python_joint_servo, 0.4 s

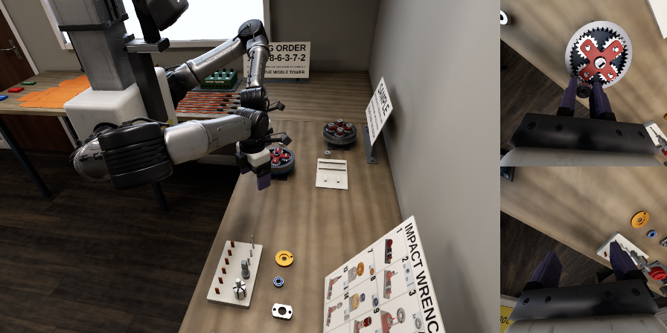R joints 123 33 -119 116 -68 71 26, 447 -129 181, 0 0 -100, 71 -70 -1, 79. L joints 117 33 -117 125 94 -73 125, 422 130 131, 13 10 -99, 60 -80 0, 24. Torso joints 426. Base. Camera 623 -770 727, -22 76 -61, 97 22 -8
right.servo_j([2.148, 0.580, -2.077, 2.024, -1.189, 1.232, 0.460])
right.gripper.move(0.079)
left.servo_j([2.033, 0.570, -2.045, 2.189, 1.634, -1.276, 2.179])
left.gripper.move(0.024)
torso.move(0.426)
base.move(0.000, 0.000, 0.000)

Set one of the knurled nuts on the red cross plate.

right.servo_j([2.147, 0.580, -2.077, 2.022, -1.189, 1.232, 0.459])
left.servo_j([1.999, 0.545, -2.067, 2.150, 1.607, -1.276, 2.305])
left.gripper.move(0.014)
